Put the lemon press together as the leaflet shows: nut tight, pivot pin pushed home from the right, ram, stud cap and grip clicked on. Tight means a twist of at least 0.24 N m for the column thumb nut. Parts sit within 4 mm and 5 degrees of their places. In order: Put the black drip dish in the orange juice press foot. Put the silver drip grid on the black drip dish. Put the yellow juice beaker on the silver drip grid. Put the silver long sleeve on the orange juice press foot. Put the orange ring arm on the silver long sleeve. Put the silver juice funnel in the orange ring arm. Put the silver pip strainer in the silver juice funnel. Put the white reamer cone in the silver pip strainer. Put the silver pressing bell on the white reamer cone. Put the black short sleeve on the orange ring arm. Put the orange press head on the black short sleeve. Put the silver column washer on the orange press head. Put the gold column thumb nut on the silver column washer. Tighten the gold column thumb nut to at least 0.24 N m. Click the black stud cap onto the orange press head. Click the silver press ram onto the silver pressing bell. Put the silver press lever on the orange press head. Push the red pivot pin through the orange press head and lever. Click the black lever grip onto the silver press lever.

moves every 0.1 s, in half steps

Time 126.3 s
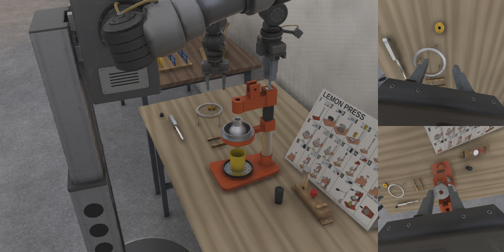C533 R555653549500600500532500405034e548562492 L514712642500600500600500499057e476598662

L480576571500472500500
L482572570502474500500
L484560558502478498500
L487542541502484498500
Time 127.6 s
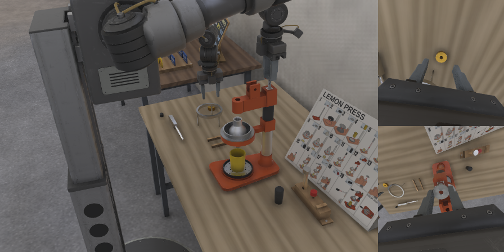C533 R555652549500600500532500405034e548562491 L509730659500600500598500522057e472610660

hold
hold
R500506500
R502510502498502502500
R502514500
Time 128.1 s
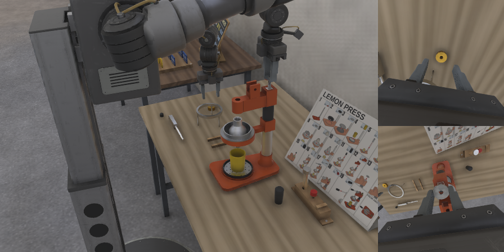C533 R556654549499600500531500405034e548563492 L509730659500600500598500522057e472610660

R502512500500500500500
R500508500
hold
hold
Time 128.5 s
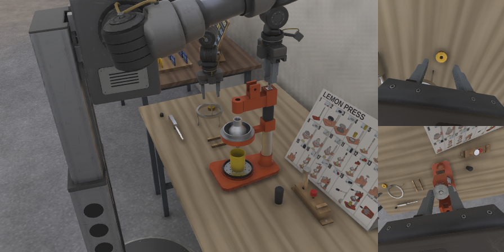C533 R556655549500600500531500405034e548564492 L509730659500600500598500522057e472610660

R500506500 L500510500
R500514500 L500522500
R500524500 L502538498
R500530500 L504550497
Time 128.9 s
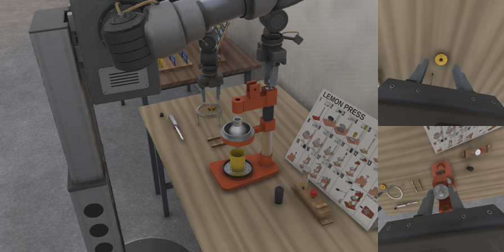C533 R556659549500600500531500405034e548566493 L509735659500600500598500522057e473613658

R500528500 L502554498
R500520500 L502548500
R500508500 L500534500
L500522500
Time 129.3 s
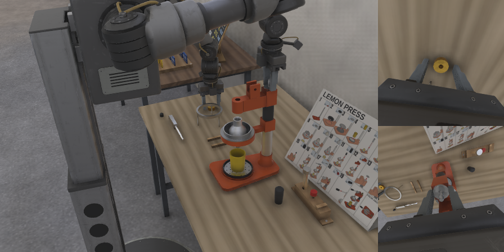C533 R556662549500600500531500405034e548569493 L509744659500600500598500522057e476621653

L500510500
hold
hold
L500500500500500500460
L500500500500500500460
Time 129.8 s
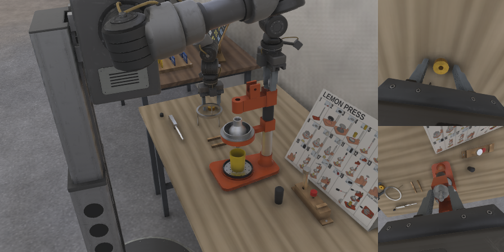C533 R556662549500600500531500405034e548569493 L509745659500600500598500522057e476623652

L500500500500500500460
L500500498500500500460
L500500500500500500464
hold
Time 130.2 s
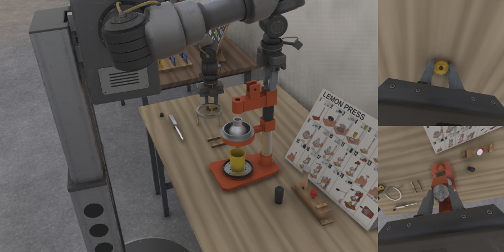C533 R556662549500600500531500405034e548569493 L509745659500600500598500522031e476623652

L500494500
L500484500
L500472500
L500462500e494462521
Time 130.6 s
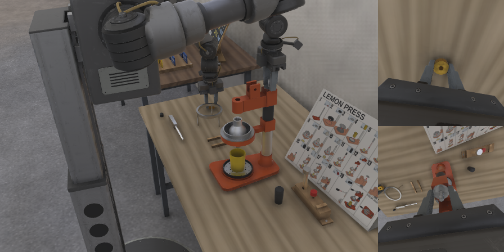C533 R556662549500600500531500405034e548569493 L509741659500600500598500522031e475620654

L500464500
L500480500
hold
hold
hold
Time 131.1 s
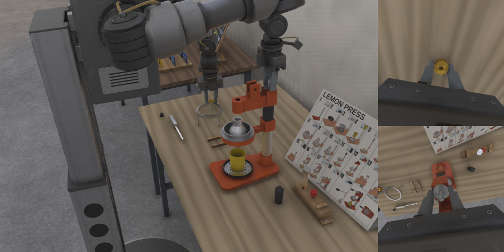C533 R556662549500600500531500405034e548569493 L509738659500600500598500522031e475616656

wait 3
L502498502
hold
hold
L500500498
R500502500500500500514
hold
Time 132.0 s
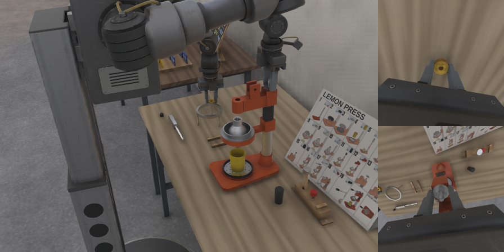C533 R556662549500600500531500405034e548569493 L509738659500600500598500522031e475616656

hold
hold
hold
hold
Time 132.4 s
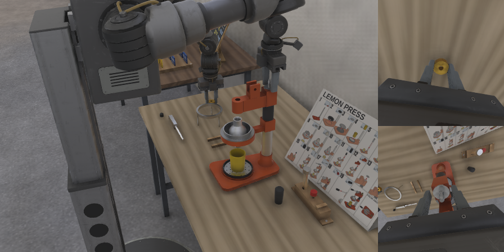C533 R556662549500600500531500405048e548569493 L509738659500600500598500522031e475616656

R500494498 L500484500
R500484498 L500462500500498500500
R500468498 L504440489
R500452500 L513426467500498500500
